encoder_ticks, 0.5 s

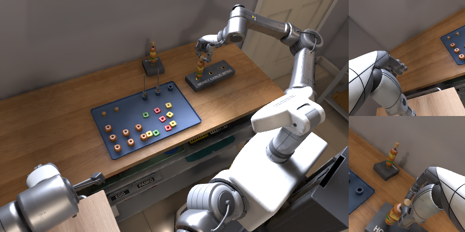R joints 64 83 -41 111 -102 75 -129, 580 -288 170, 2 13 -99, 100 -6 1, 4, tips 17 36 122, 18 65 124, 7 48 67, -11 46 60. L joints 124 128 -86 108 -75 90 -172, 359 504 324, 0 0 -100, -100 0 0, 104, tips 9 10 133, 25 -112 135, 6 -113 135, -11 -113 131. Torso joints 556. Camera 33 485 967, 39 -45 -80, -69 -72 6
2780,2990,1577,3313,892,2900,585,4,17,36,122,18,65,124,7,48,67,-11,46,60,3460,3509,1067,3281,1195,3073,88,104,9,10,133,25,-112,135,6,-113,135,-11,-113,131,556

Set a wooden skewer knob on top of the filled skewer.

2781,2990,1578,3312,892,2901,585,7,17,34,122,18,68,124,7,48,67,-11,45,61,3460,3509,1067,3281,1195,3073,88,104,9,10,133,25,-112,135,6,-113,135,-11,-113,131,555
